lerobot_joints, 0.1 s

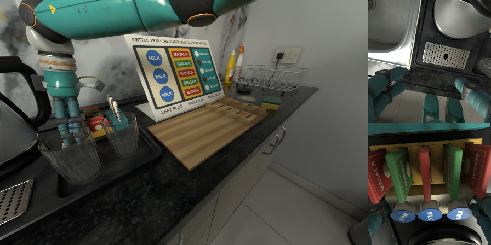R joints 90 20 -71 46 -90 77 42, 587 8 34, 0 19 -98, -100 -1 0, 110, tips 0 -63 146, 12 64 147, -12 64 148. L joints 133 72 -114 114 -63 72 -23, 410 207 219, 1 -1 -100, 19 -98 1, 70, tips 0 44 146, 12 -42 147, -12 -42 147. Torso joints 476. Base. Head -38 30. Camera 179 -56 214, 68 -53 -50, -62 -79 0
{"right_j1.pos": 89.8, "right_j2.pos": 19.6, "right_j3.pos": -70.9, "right_j4.pos": 46.2, "right_j5.pos": -89.8, "right_j6.pos": 77.0, "right_j7.pos": 42.2, "right_grip.pos": 87, "right_thumb_x.pos": 0.0, "right_thumb_y.pos": -62.6, "right_thumb_z.pos": 146.4, "right_index_x.pos": 11.5, "right_index_y.pos": 64.2, "right_index_z.pos": 147.3, "right_middle_x.pos": -11.5, "right_middle_y.pos": 64.0, "right_middle_z.pos": 147.5, "left_j1.pos": 132.6, "left_j2.pos": 72.3, "left_j3.pos": -113.7, "left_j4.pos": 114.2, "left_j5.pos": -62.6, "left_j6.pos": 71.6, "left_j7.pos": -23.3, "left_grip.pos": 55, "left_thumb_x.pos": 0.0, "left_thumb_y.pos": 44.3, "left_thumb_z.pos": 145.7, "left_index_x.pos": 11.5, "left_index_y.pos": -42.5, "left_index_z.pos": 147.0, "left_middle_x.pos": -11.5, "left_middle_y.pos": -42.5, "left_middle_z.pos": 146.8, "t1.pos": 476.3, "forward.pos": 0.0, "left.pos": 0.0, "turn_left.pos": 0.0, "pan.pos": -38.0, "tilt.pos": 30.0}

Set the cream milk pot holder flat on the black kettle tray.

{"right_j1.pos": 91.2, "right_j2.pos": 20.1, "right_j3.pos": -70.6, "right_j4.pos": 46.8, "right_j5.pos": -89.3, "right_j6.pos": 78.6, "right_j7.pos": 43.9, "right_grip.pos": 100, "right_thumb_x.pos": 0.0, "right_thumb_y.pos": -74.6, "right_thumb_z.pos": 146.4, "right_index_x.pos": 11.5, "right_index_y.pos": 73.2, "right_index_z.pos": 147.3, "right_middle_x.pos": -11.5, "right_middle_y.pos": 73.0, "right_middle_z.pos": 147.5, "left_j1.pos": 132.6, "left_j2.pos": 72.3, "left_j3.pos": -113.7, "left_j4.pos": 114.2, "left_j5.pos": -62.6, "left_j6.pos": 71.6, "left_j7.pos": -23.3, "left_grip.pos": 56, "left_thumb_x.pos": 0.0, "left_thumb_y.pos": 44.6, "left_thumb_z.pos": 145.8, "left_index_x.pos": 11.5, "left_index_y.pos": -42.8, "left_index_z.pos": 147.0, "left_middle_x.pos": -11.5, "left_middle_y.pos": -42.8, "left_middle_z.pos": 146.8, "t1.pos": 476.4, "forward.pos": 0.0, "left.pos": 0.1, "turn_left.pos": 0.0, "pan.pos": -37.9, "tilt.pos": 30.0}
